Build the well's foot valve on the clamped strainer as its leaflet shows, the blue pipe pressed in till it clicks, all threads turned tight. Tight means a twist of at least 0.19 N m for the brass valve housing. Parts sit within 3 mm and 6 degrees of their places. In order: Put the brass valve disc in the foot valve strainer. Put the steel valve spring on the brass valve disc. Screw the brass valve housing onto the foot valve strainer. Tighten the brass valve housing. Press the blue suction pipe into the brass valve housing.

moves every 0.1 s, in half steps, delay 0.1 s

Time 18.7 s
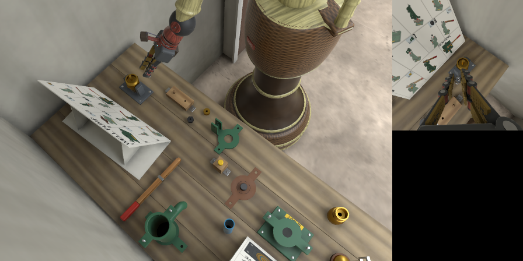C566 R436752423443582496493500600018e524607453

R431500517499508503500
R447508514
R466518511499504503500
R485522507
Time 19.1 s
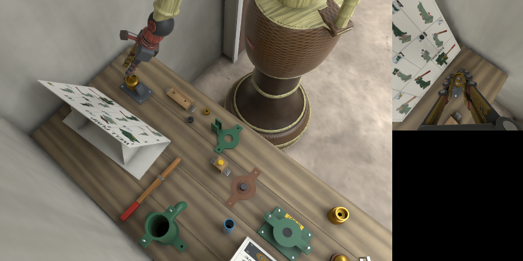C566 R421754426443582499498500600018e514610453

R499520503
R503508501
hold
hold
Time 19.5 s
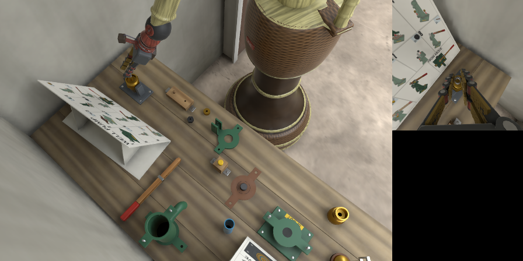C566 R419758426442581499499500600018e512614453

hold
hold
R502500504
R502502504
R502504504
